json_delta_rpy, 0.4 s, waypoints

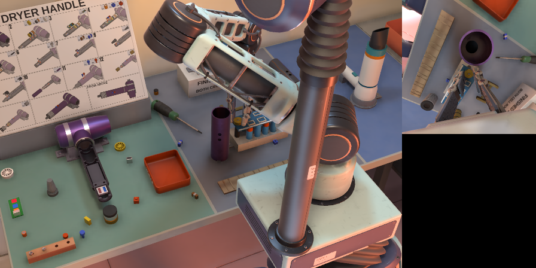R 397 10 101, 0 0 -100, 70 71 0, 23. Base. Camera -633 561 1125, 67 -29 -68, -39 -92 0

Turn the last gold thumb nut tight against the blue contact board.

{"arm": {"position": {"x": -0.9, "y": 0.4, "z": 0.0}, "grip": 0.27}, "base": {"forward": -0.1, "left": 0.0, "turn_left": 0.0}}
